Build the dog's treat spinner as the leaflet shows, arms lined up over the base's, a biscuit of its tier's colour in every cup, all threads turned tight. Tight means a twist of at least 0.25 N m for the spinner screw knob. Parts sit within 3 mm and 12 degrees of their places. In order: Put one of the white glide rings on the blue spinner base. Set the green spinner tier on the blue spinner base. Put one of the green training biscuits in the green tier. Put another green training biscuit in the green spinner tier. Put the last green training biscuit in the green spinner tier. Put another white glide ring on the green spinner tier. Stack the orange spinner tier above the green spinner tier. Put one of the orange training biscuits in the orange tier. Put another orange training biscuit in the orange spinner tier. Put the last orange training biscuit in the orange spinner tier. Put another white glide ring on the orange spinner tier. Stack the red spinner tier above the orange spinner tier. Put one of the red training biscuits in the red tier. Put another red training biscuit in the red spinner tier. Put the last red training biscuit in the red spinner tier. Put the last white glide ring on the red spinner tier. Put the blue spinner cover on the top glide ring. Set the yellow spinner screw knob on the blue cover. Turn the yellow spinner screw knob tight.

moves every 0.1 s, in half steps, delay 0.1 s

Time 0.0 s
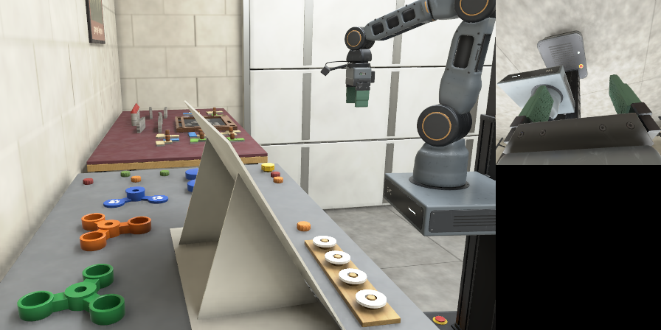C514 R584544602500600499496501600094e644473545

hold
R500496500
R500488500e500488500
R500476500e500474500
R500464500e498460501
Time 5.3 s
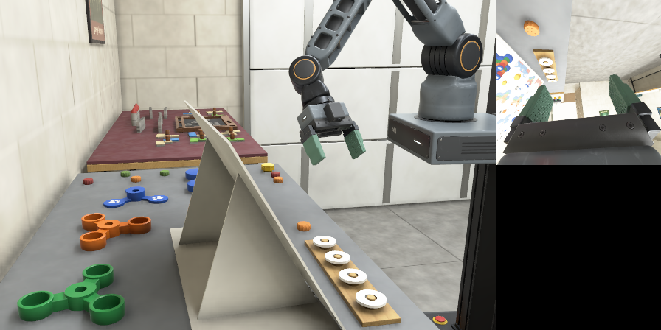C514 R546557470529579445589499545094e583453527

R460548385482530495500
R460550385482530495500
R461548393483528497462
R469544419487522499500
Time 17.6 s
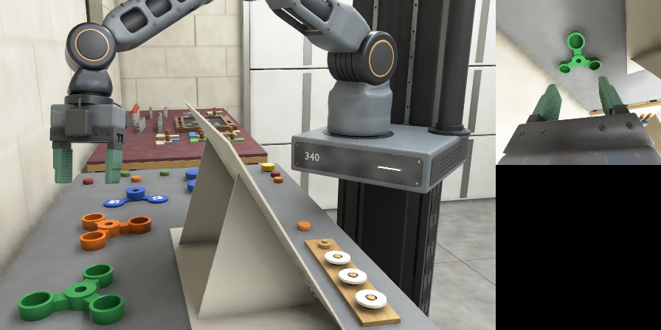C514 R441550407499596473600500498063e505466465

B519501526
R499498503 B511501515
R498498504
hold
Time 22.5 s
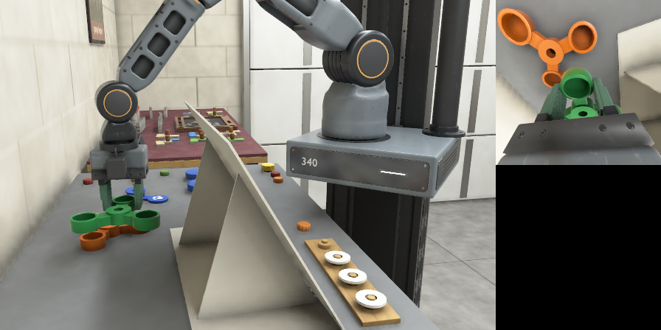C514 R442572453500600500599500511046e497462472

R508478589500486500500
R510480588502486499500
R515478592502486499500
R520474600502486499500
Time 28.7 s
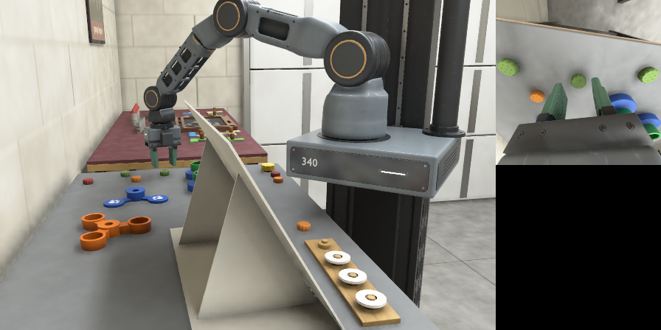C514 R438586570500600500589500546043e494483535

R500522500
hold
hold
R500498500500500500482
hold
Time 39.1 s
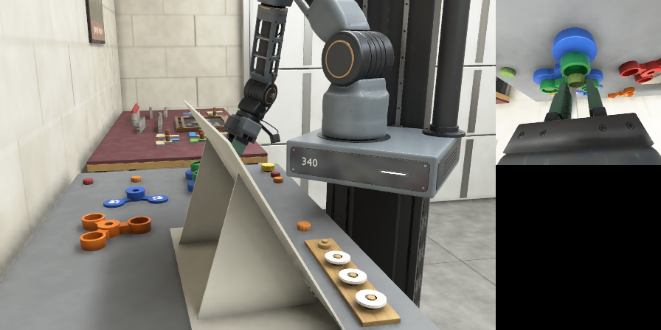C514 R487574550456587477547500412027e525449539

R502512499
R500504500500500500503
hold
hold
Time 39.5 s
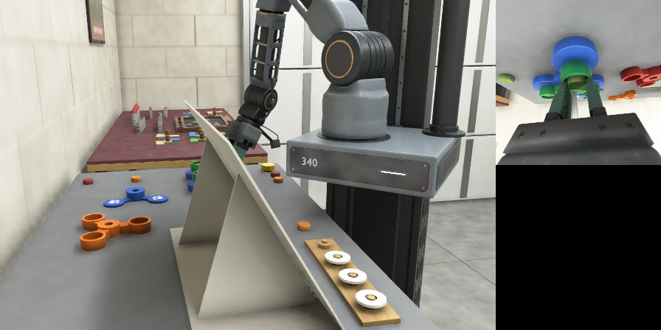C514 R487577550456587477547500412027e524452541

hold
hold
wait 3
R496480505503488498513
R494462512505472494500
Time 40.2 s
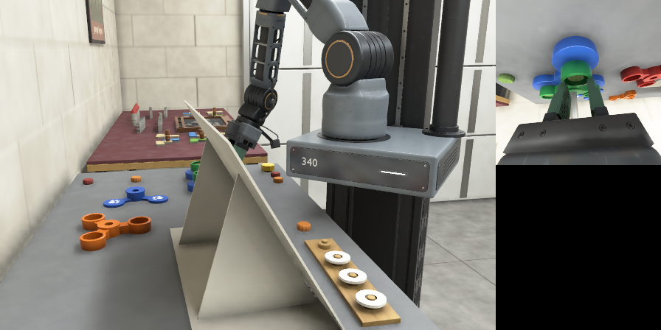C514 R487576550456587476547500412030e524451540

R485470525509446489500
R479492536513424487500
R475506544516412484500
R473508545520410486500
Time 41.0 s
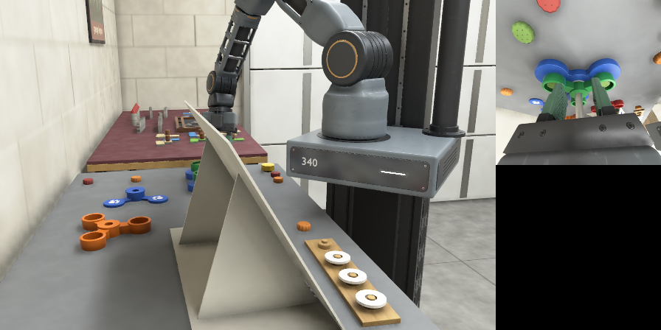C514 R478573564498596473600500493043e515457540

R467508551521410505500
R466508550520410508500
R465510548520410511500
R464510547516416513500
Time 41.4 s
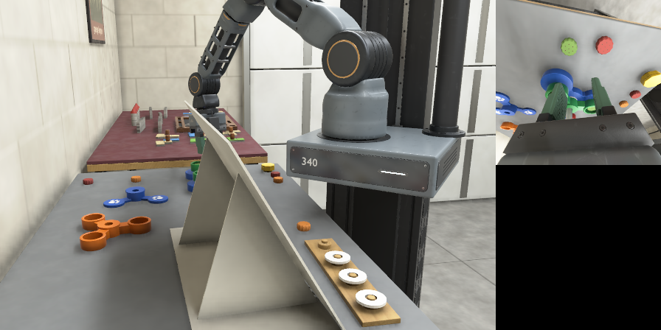C514 R471575574507599489583500555043e510463540

R472518536511434512500
R479522526507454510500
R491518511505476507500
hold
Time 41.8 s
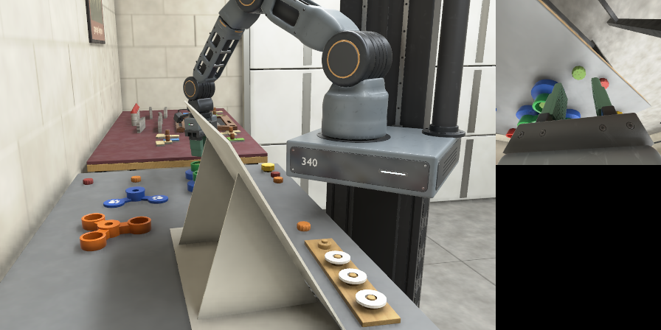C514 R465579582501600500547500588043e508467542

hold
R500498500500500500500
hold
R500500500
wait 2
R502522499
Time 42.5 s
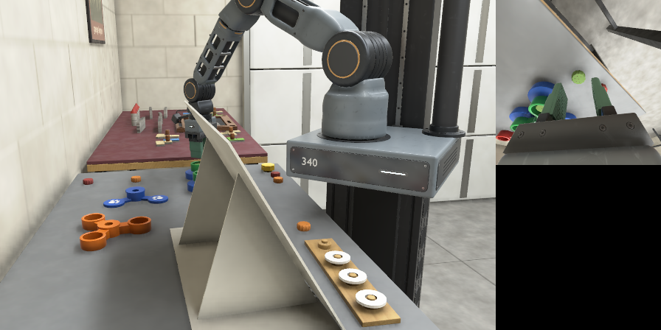C514 R464580583500600501544499590043e508468542

R504540499497502499500
R504546499
R500538500
R499522498
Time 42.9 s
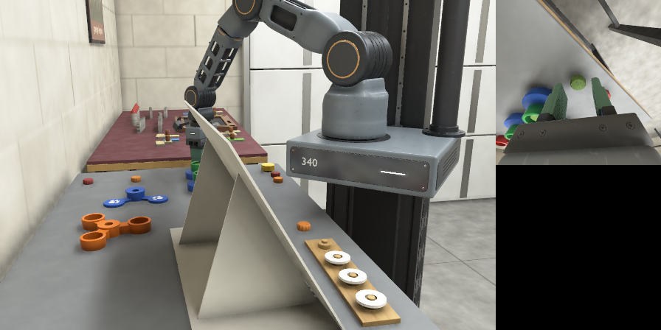C514 R465586582500600499545501590043e506472544

hold
hold
R500500500500500500482
R500500500
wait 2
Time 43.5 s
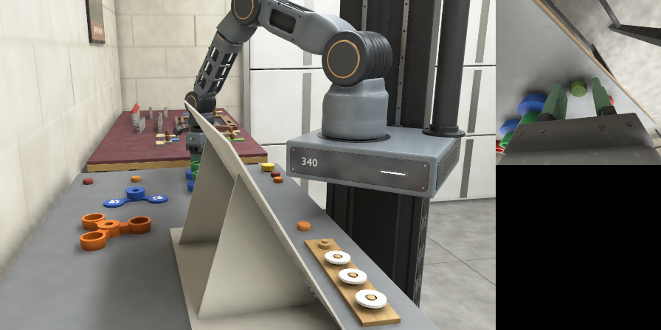C514 R465589582500600499545500590043e506474544

hold
hold
hold
hold
R499470496502496499500
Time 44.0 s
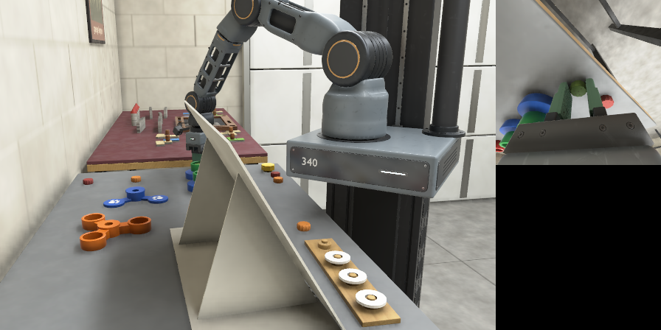C514 R465589582500600500545500590027e506474544

R493440486502492499500
R472424456500474500500
R457434423500454500500
R450448396500438500500
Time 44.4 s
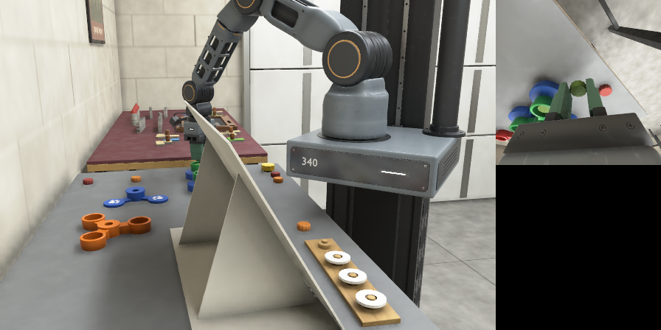C514 R463579578500600500537500593027e507467540

R460464382500430500500
R492472379499426498500
R528474381499426498500
R561482390500428500500
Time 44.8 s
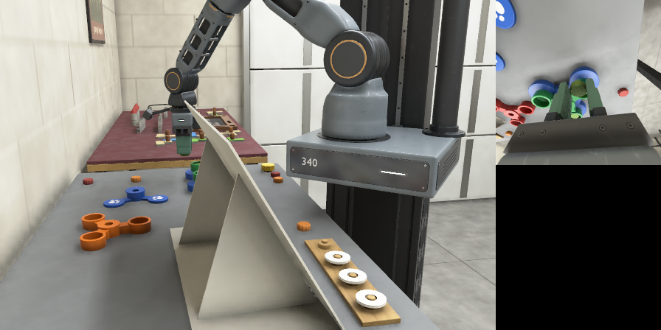C514 R456570555500600501489499599027e505457526

R572498404498436501500
R557524434497456499500
R532542466499476498500
R513534487
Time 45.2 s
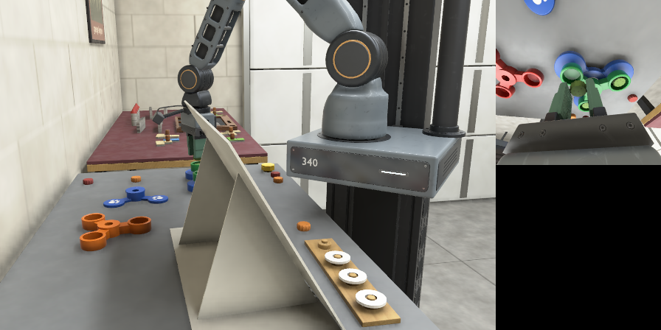C514 R468570536500600500448499585027e510447517

hold
hold
R501500502
hold
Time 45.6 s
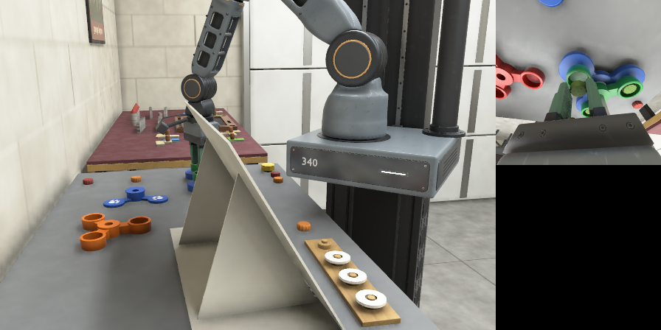C514 R470574534500600500444500583027e508449517

hold
hold
R497512499
R496524498
R497526499
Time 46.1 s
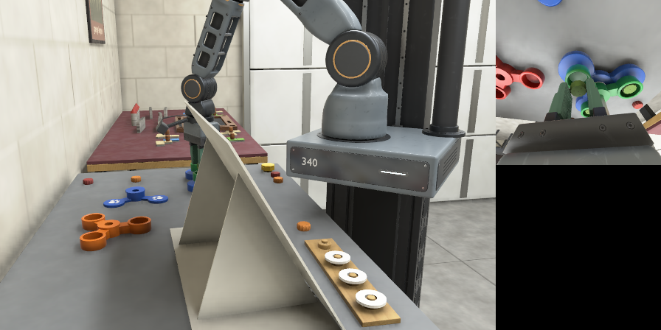C514 R470575534500600500444500583027e507450518

R497520499
hold
R500504500500500500503
hold
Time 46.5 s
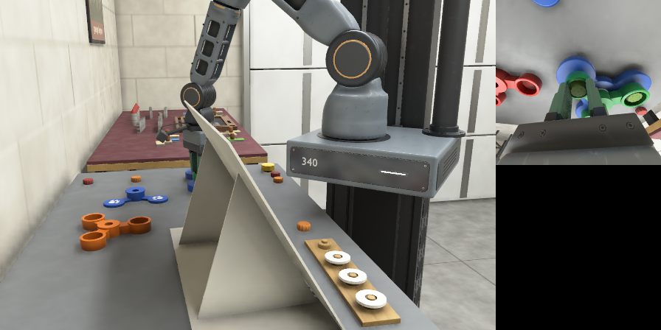C514 R469579534500600500444500583027e505453518

hold
hold
hold
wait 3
R502470499
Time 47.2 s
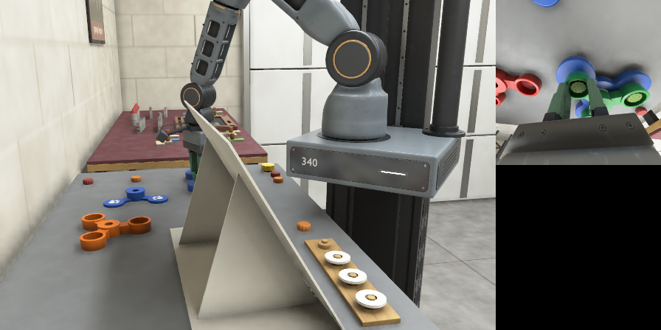C514 R469579534500600500444500583030e505453519

R504436495500498500500
R511404480502492499500
R521396464504486495526
R534400440508476490500
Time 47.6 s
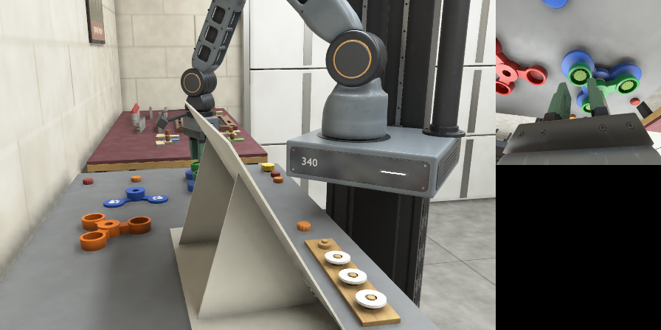C514 R470568533500600501443500582030e512445515

R548416421510468486500
R556440405514460485500
R561462395514456485500
R564480388517454486500
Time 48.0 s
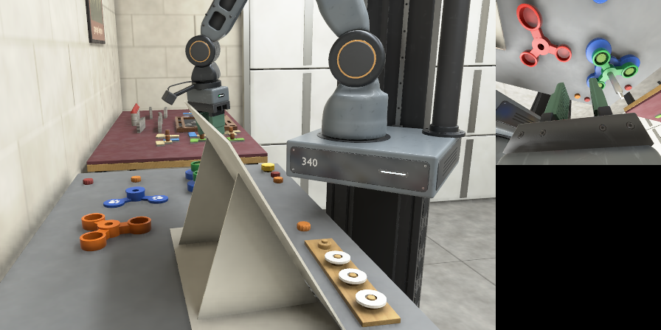C514 R479550518507599509426499568041e527433502

R564492388518456488500
R562502389518456488500
R558508394518456490500
R552510406514460493500
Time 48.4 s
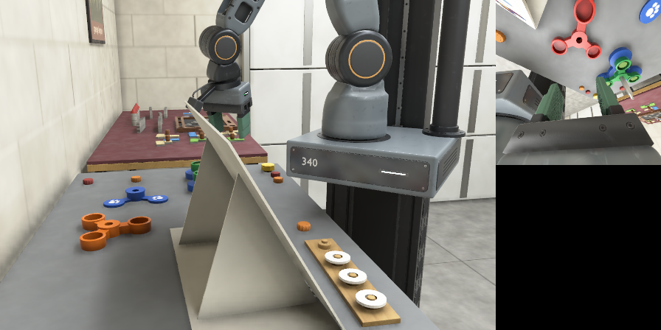C514 R492547495510596525409499541056e537430491

R545508418514466495500
R541506426512470497500
R540508424512470497500
R545508413515466497500
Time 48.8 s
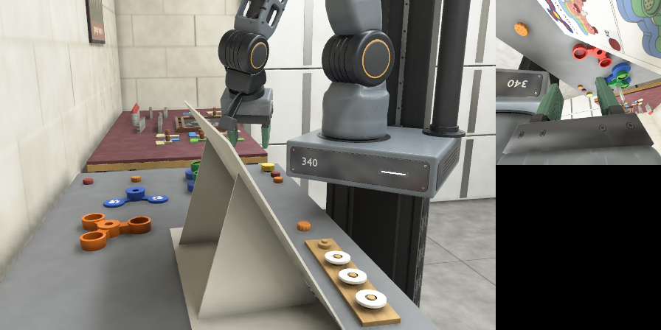C514 R502548478505592538401499516056e539430483

R549508406518462498500
R554508395519458499500
R557510388518456502500
R559510384519454504500
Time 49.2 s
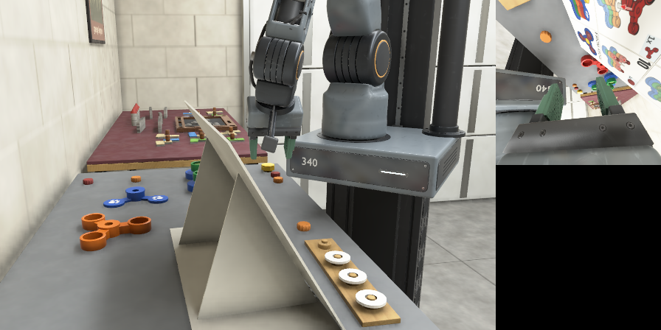C514 R514550456492586550401500485056e542434466

R559510382521454505500
R558510383520454508500
R558516383518454509500
R556530387518456509500
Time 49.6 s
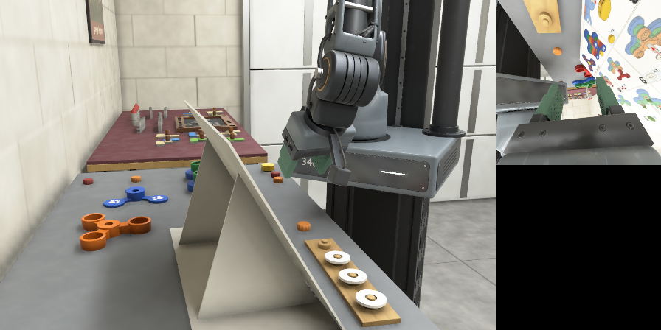C514 R526551433470577556411499454056e551443448

R552548392517458510500
R543574410511466509500
R532592434507474507500
R519592460505484504500
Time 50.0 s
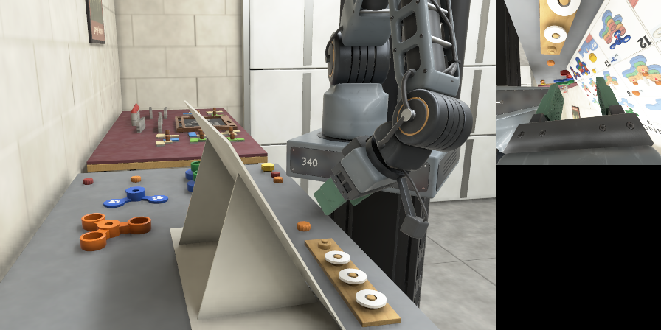C514 R535560414452569554425500433056e559455435

R508574483
R502544496
hold
hold
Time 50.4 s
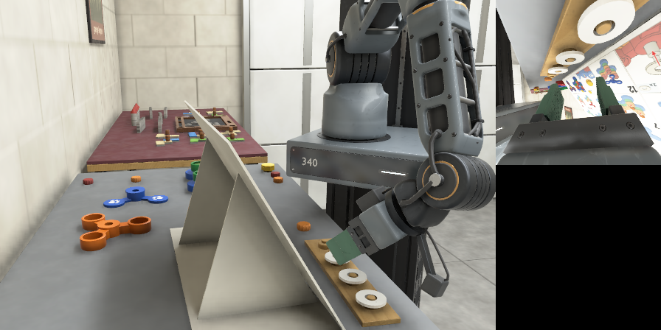C514 R538575409447566552430500428056e562468426

hold
hold
R502522503
R503542505
R502546503
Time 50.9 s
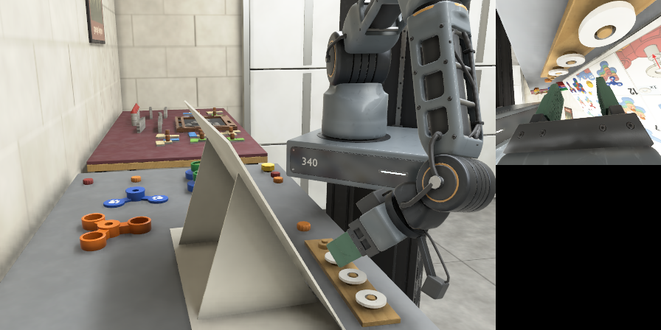C514 R538577409447567552430500428056e562469425

R501536502
R501522502
hold
hold
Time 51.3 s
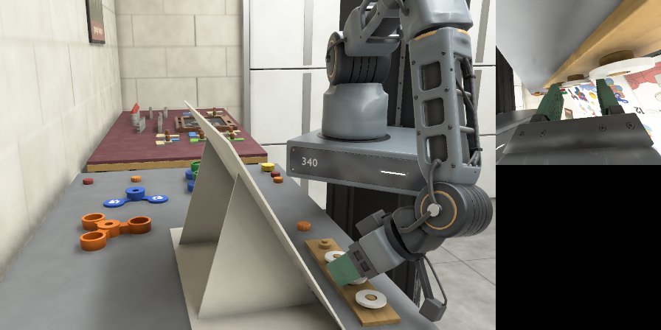C514 R538585410447567552430500428056e562475423

R500500500500498500480
hold
R500500500500500500500
hold
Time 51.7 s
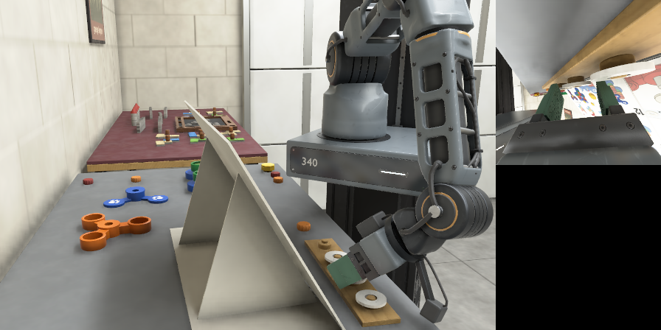C514 R538585410446567551431500428056e563475423

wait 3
R500500500500500500494
hold
hold
R498470501
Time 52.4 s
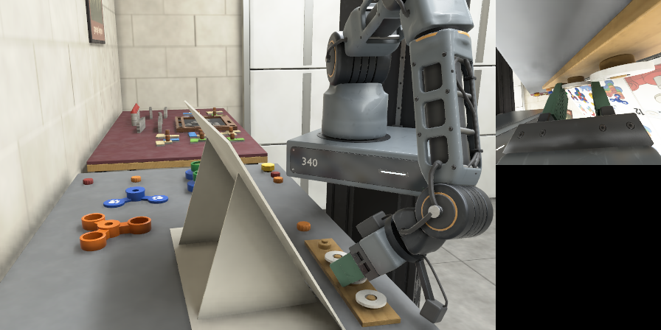C514 R538585410446567552431500428041e562475423

R497438507500502500500
R492406517499506498500
R484390533500512500500
R474392554500522500500
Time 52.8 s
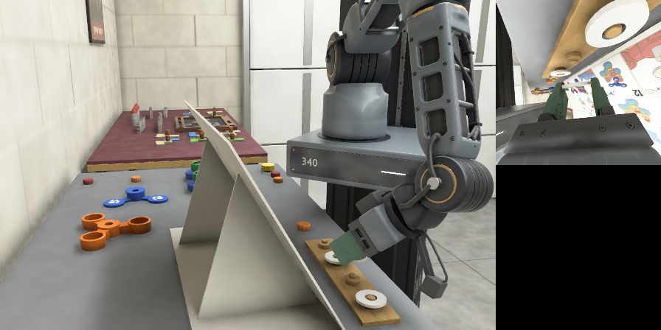C514 R538573411448567552430500429041e562465427

R466402574501530502500
R456418591503536501500
R453434600503540501500
R449448610502544499500
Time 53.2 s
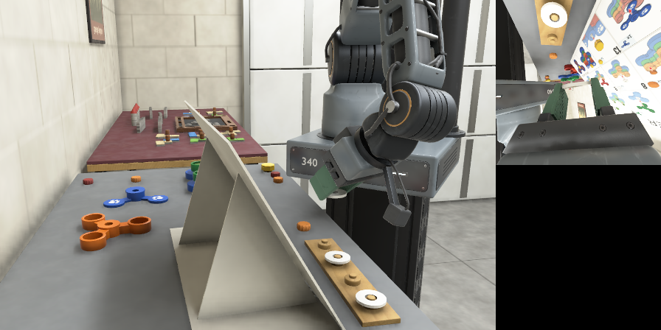C514 R531553425458568561417500444041e555448441

R449462613500544500500
R446472615501546502500
R446478615503546501500
R446480615503546501500
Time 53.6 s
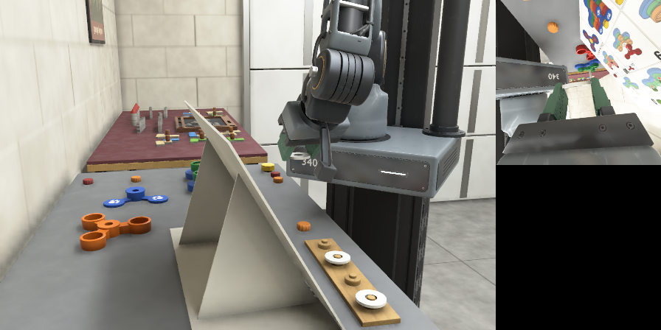C514 R520544448480568571404500472041e545438456

R446482615502546499500
R446482615500546500500
R448484611501544502500
R452484603503542501500
